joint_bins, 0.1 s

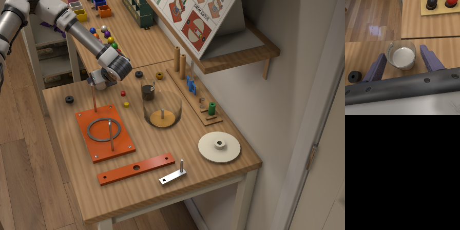R joints -60 107 119 117 108 102 24, 628 247 48, -14 75 -64, 98 19 1, 72. Torso joints 666. Base. Camera 347 -1037 1028, 30 68 -67, 92 -40 2

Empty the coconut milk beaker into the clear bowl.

128 128 128 128 128 128 128 167 128 128 128 128
